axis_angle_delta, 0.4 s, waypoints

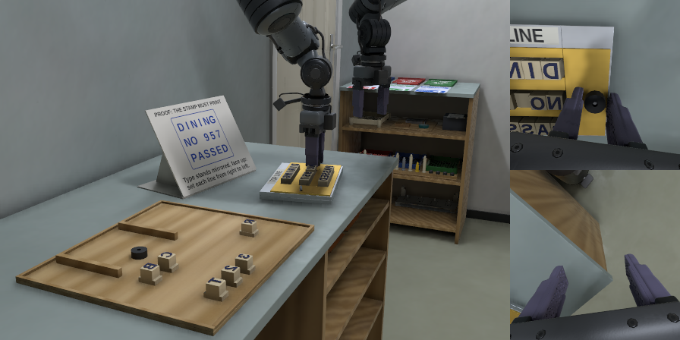R 249 -309 113, 0 0 -100, -59 -81 0, 74. L 312 -36 36, 0 0 -100, 2 -100 0, 32. Base. Camera -101 1183 382, 41 -87 -28, -91 -42 -1

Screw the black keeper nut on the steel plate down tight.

left position: 0.0 0.0 0.1; rotation: 0.00 0.00 1.00 51.4
base: 0.0 0.0 0.0
